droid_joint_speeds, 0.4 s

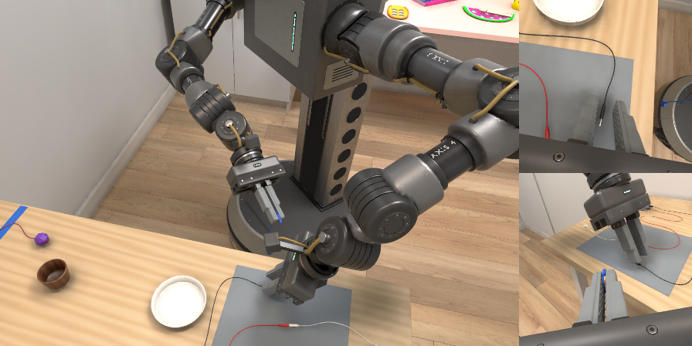R joints 65 -22 -84 72 -22 -17 -123, 401 414 73, 8 94 -34, 99 -2 16, 4. L joints -30 106 8 102 -36 23 -113, 473 513 30, 34 -40 -85, -76 -65 0, 20. Torso joints 586. Camera 690 799 682, -38 -59 -71, -85 53 2

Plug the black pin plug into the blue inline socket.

[0.00, 0.00, 0.00, 0.00, 0.00, 0.00, 0.00, 1.00, -0.06, 0.01, 0.01, -0.02, 0.04, 0.01, -0.02, 0.82, 0.000]
